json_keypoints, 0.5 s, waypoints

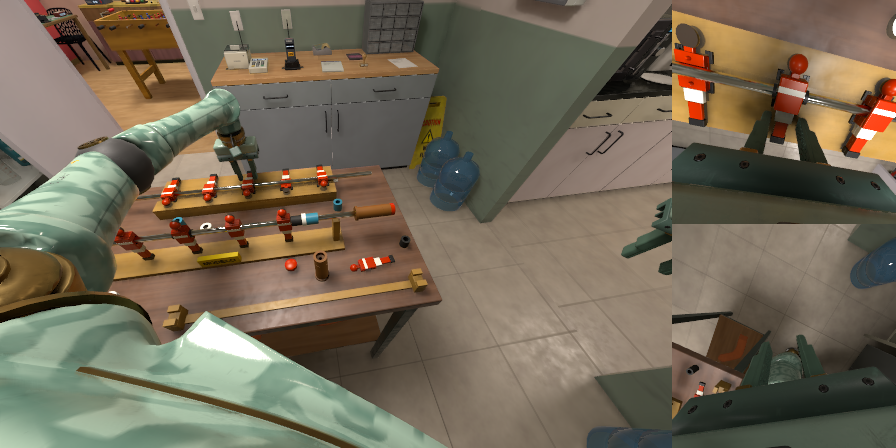R 507 -345 212, 18 -5 -98, -28 -96 0, 35. L 529 538 65, 0 -1 -100, -56 83 -1, 35. Base. Head 25 50. Camera 124 33 523, 58 27 -77, 43 -91 0
{"right": {"points": [485.9, -338.4, 329.6, 515.1, -318.4, 211.7, 499.4, -371.5, 211.8]}, "left": {"points": [528.3, 538.2, 185.4, 513.1, 560.5, 65.2, 544.4, 514.7, 65.6]}, "base": [0.0, 0.0, 0.000], "head": [0.439, 0.879]}

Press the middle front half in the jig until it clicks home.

{"right": {"points": [485.9, -338.4, 329.6, 515.1, -318.4, 211.6, 499.4, -371.4, 211.7]}, "left": {"points": [532.9, 527.3, 213.0, 518.9, 551.5, 93.1, 550.1, 505.7, 93.0]}, "head": [0.437, 0.879]}
